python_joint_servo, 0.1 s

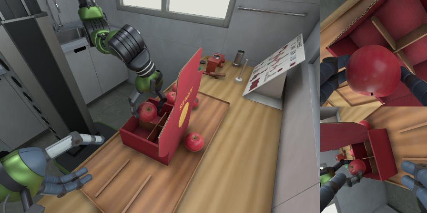R joints 31 18 73 95 -104 92, 574 -268 221, 24 77 -59, -17 -56 -81, 79, tips 0 -49 146, 12 47 147, -12 47 146. L joints -29 19 87 -29 -90 -104, 564 -21 152, 1 -21 -98, 68 72 -15, 63, tips 0 41 145, 12 -39 147, -12 -39 146. Torso joints 706. Base. Camera 787 -343 528, -35 66 -67, 88 47 1
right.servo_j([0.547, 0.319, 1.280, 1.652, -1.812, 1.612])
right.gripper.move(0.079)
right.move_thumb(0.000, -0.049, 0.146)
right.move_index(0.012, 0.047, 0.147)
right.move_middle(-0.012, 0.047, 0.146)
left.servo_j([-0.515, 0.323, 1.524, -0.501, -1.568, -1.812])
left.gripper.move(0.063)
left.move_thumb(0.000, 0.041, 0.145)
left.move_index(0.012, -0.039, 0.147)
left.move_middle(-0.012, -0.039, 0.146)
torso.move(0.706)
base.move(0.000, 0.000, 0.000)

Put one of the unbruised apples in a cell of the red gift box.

right.servo_j([0.546, 0.318, 1.282, 1.652, -1.812, 1.613])
right.gripper.move(0.078)
right.move_index(0.012, 0.047, 0.146)
right.move_middle(-0.012, 0.048, 0.146)
left.servo_j([-0.549, 0.332, 1.464, -0.468, -1.549, -1.793])
left.gripper.move(0.048)
left.move_thumb(0.000, 0.025, 0.143)
left.move_index(0.012, -0.025, 0.145)
left.move_middle(-0.012, -0.025, 0.145)
